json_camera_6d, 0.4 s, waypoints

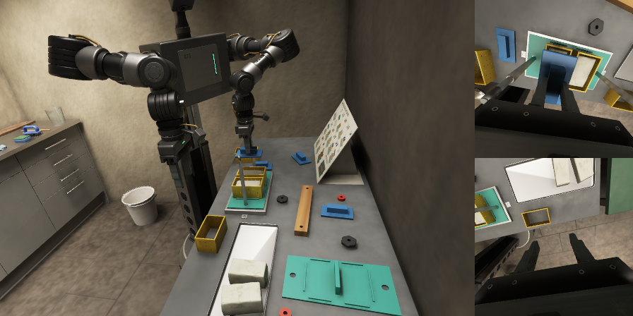R -153 53 775, 13 89 44, -21 46 -86, 60. L 49 -40 1172, 13 89 45, -21 47 -86, 25. Base. Camera 1486, -13 -89 -44
{"right": {"position": [-0.153, 0.053, 0.775], "rotation": [0.970, -0.019, -0.244, -0.209, 0.457, -0.865], "gripper": 0.060}, "left": {"position": [0.049, -0.040, 1.172], "rotation": [0.970, -0.015, -0.244, -0.209, 0.465, -0.860], "gripper": 0.025}, "base": [0.000, 0.000, 0.000]}

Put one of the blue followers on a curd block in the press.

{"right": {"position": [-0.154, 0.052, 0.775], "rotation": [0.970, -0.019, -0.244, -0.209, 0.456, -0.865], "gripper": 0.060}, "left": {"position": [0.055, 0.000, 1.191], "rotation": [0.969, -0.018, -0.246, -0.211, 0.460, -0.862], "gripper": 0.016}, "base": [0.000, 0.000, 0.000]}
